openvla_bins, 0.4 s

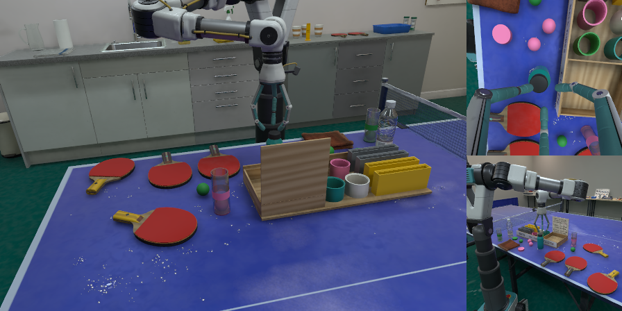R 126 -97 1119, 5 90 44, -23 43 -87, 47, tips 0 -30 200, 26 15 200, -26 15 200. Base. Camera 576, -4 -90 -44

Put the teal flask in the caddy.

132 129 135 128 128 128 67 128 128 128 128 128 128 128 128 128 128 128 128
